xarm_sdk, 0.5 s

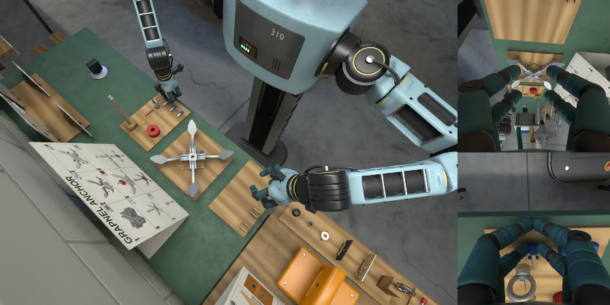R 237 -324 15, 1 0 -100, 3 100 0, 0, tips 19 -6 130, 19 5 130, -19 11 131, -19 -12 131. L 369 217 238, 3 -46 -89, 100 7 0, 30, tips 18 23 131, 19 -23 131, -19 -24 131, -19 23 131. Base. Camera 561 230 843, -31 -22 -92, -63 77 3
right.set_servo_cartesian([237.3, -324.1, 14.9, 179.8, 0.3, 178.3])
right.set_gripper_position(0)
right.move_thumb(18.6, -6.2, 129.8)
right.move_index(18.6, 5.3, 129.9)
right.move_middle(-18.6, 10.9, 131.0)
right.move_ring(-18.6, -12.3, 130.8)
left.set_servo_cartesian([368.7, 217.0, 238.2, 179.9, 27.6, 93.7])
left.set_gripper_position(226)
left.move_thumb(18.3, 22.7, 131.3)
left.move_index(18.6, -23.2, 130.7)
left.move_middle(-18.6, -23.7, 130.9)
left.move_ring(-18.6, 23.2, 131.2)
base.move(0.0, 0.0, 0.0)

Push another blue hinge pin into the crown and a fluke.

right.set_servo_cartesian([254.7, -317.9, 67.2, 179.0, 1.0, 184.2])
right.set_gripper_position(1)
right.move_thumb(18.6, -0.4, 127.3)
right.move_index(18.6, -4.6, 125.5)
right.move_middle(-18.6, -2.6, 125.4)
right.move_ring(-18.6, 0.7, 126.1)
left.set_servo_cartesian([368.9, 216.8, 238.2, 179.9, 27.6, 93.7])
left.move_middle(-18.6, -23.6, 131.0)
left.move_ring(-18.6, 23.3, 131.2)
